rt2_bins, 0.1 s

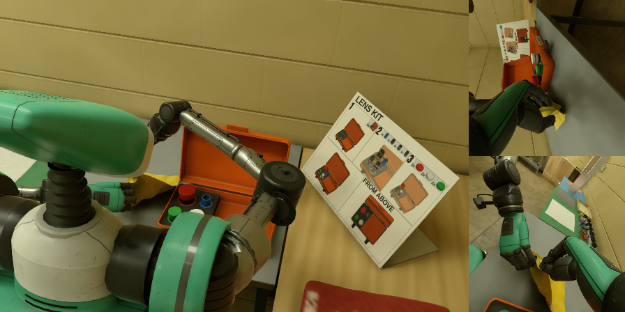R 485 91 145, -9 0 -100, 5 100 0, 0, tips 13 46 123, 21 47 124, 5 53 127, -13 47 122, -28 49 109. L 449 131 59, 75 12 -65, -16 99 0, 20, tips 15 -29 125, 21 -64 125, 4 -65 125, -13 -65 122, -28 -67 109. Base. Camera -406 -349 950, 78 16 -60, 24 -97 5

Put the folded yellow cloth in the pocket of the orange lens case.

0 128 128 128 128 128 128 255 128 128 128 128 128 128 128 128 128 128 128 128 128 128 128 129 128 127 130 119 130 202 128 128 128 128 128 128 128 128 128 128 128 128 128 128 128 128 128 128
